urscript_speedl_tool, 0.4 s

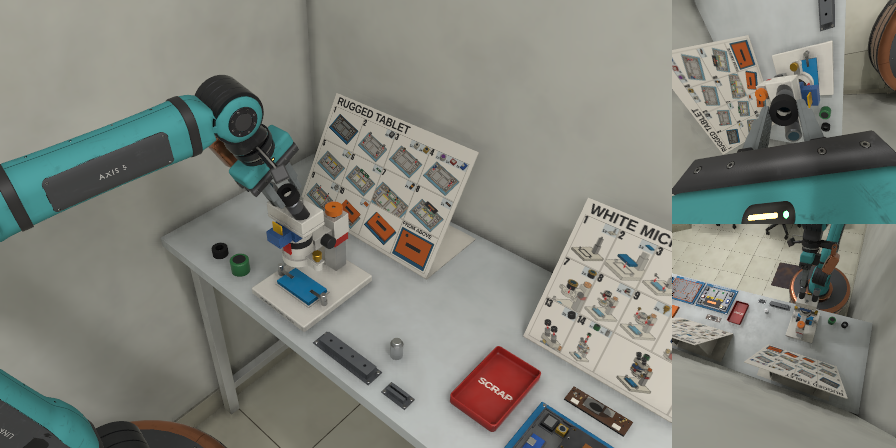R -109 619 877, 30 91 30, -64 42 -64, 36. Base. Camera 934, -2 62 78, 100 3 0

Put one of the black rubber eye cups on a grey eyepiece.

speedl(in_tool([-0.002, 0.000, 0.002, 0.00, 0.00, 0.00]), a=5)
rq_move(183)
set_base([0.000, 0.000, 0.000])
